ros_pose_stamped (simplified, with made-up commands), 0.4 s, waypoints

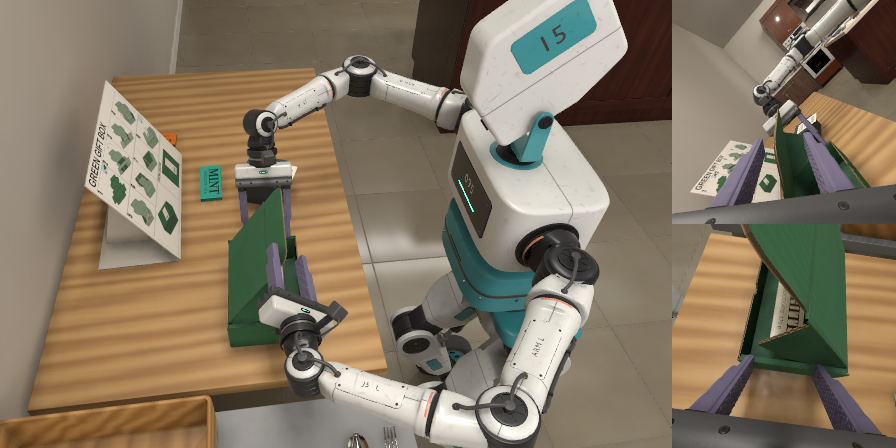R 556 -130 84, 0 48 -87, 100 -1 0, 85. L 522 88 239, 5 -100 -7, -79 1 -61, 56. Base. Camera 552 771 1018, -12 -69 -71, -99 14 4
right_pose: {position: {x: 0.5559, y: -0.1303, z: 0.0840}, orientation: {x: -0.687, y: -0.683, z: -0.178, w: 0.176}}
right_gripper: {position: 0.0847}
left_pose: {position: {x: 0.5219, y: 0.0879, z: 0.2385}, orientation: {x: 0.339, y: -0.648, z: 0.618, w: 0.288}}
left_gripper: {position: 0.0561}
base: {forward: 0.0000, left: 0.0000, turn_left: 0.000}

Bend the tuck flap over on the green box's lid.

right_pose: {position: {x: 0.5557, y: -0.1307, z: 0.0704}, orientation: {x: -0.688, y: -0.685, z: -0.170, w: 0.170}}
right_gripper: {position: 0.0843}
left_pose: {position: {x: 0.5238, y: 0.0876, z: 0.2385}, orientation: {x: 0.339, y: -0.648, z: 0.618, w: 0.288}}
left_gripper: {position: 0.0161}
base: {forward: 0.0001, left: 0.0002, turn_left: 0.000}
